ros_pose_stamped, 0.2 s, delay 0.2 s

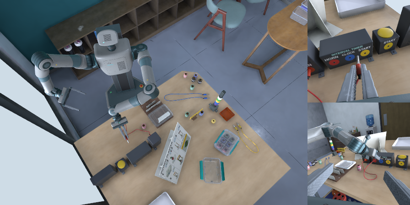R 411 -331 309, 50 84 -21, 78 -54 -33, 128. L 733 -45 134, 73 17 -66, 22 -97 0, 12. Base. Camera 1199 113 1786, -40 8 -91, 22 97 -2
right_pose: {position: {x: 0.4110, y: -0.3314, z: 0.3088}, orientation: {x: -0.730, y: -0.265, z: -0.486, w: 0.400}}
right_gripper: {position: 0.1280}
left_pose: {position: {x: 0.7331, y: -0.0447, z: 0.1343}, orientation: {x: -0.906, y: -0.103, z: -0.407, w: 0.047}}
left_gripper: {position: 0.0122}
base: {forward: 0.0000, left: 0.0000, turn_left: 0.000}

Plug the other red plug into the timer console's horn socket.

right_pose: {position: {x: 0.4109, y: -0.3314, z: 0.3086}, orientation: {x: -0.730, y: -0.266, z: -0.486, w: 0.399}}
left_pose: {position: {x: 0.7360, y: 0.0241, z: 0.0757}, orientation: {x: -0.897, y: -0.169, z: -0.401, w: 0.077}}
left_gripper: {position: 0.0000}
base: {forward: 0.0001, left: 0.0001, turn_left: 0.000}
